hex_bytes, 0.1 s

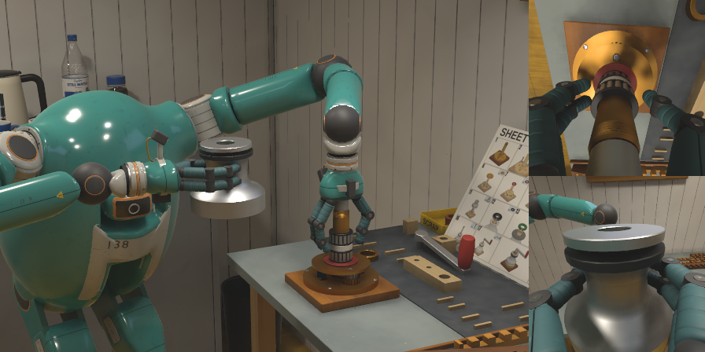R -77 376 1421, 94 1 35, 35 -1 -94, 64, tips 0 -41 145, 12 40 146, -12 40 146. L 142 554 1539, 0 100 1, 92 -1 39, 62, tips 0 40 146, 12 -39 147, -12 -39 147. Base. Camera 659, 0 26 96, 100 2 0

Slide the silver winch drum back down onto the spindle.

8008008008008008009CC8008008008008008008008008007FA7FF7C1800800800808800800800800800800800800800800800800
